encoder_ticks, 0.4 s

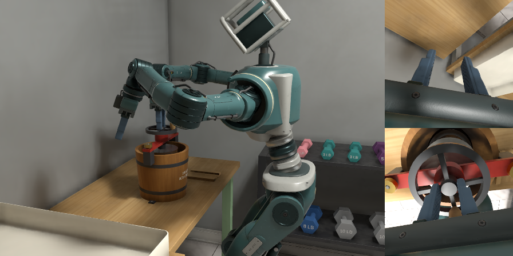R joints 96 10 -85 92 -83 95 77, 416 30 281, -1 2 -100, 8 -100 -2, 27. L joints 117 79 -98 123 -94 94 -113, 405 361 329, 33 12 -94, -41 91 -3, 42. Torso joints 364. Base. Camera -225 1429 634, 33 -91 -23, -94 -34 -1
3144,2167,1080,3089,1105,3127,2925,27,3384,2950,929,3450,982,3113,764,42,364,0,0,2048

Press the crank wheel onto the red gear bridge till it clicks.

3121,2166,1061,3086,1088,3110,2918,0,3383,2945,929,3442,984,3113,761,42,363,0,0,2048
